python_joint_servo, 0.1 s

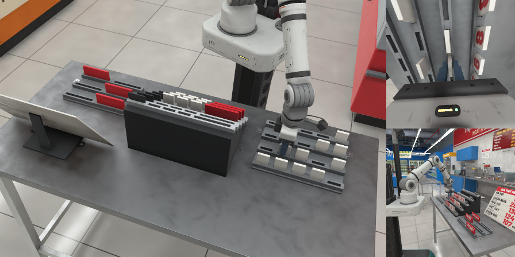R joints -51 51 89 0 40 121, 442 466 37, 0 0 -100, 94 34 0, 14. Torso joints 533. Base. Camera 1303 768 957, -56 -44 -70, -64 77 3
arm.servo_j([-0.886, 0.887, 1.551, -0.006, 0.701, 2.111])
arm.gripper.move(0.014)
torso.move(0.533)
base.move(0.000, 0.000, 0.000)

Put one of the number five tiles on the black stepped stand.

arm.servo_j([-0.886, 0.886, 1.552, -0.006, 0.701, 2.111])
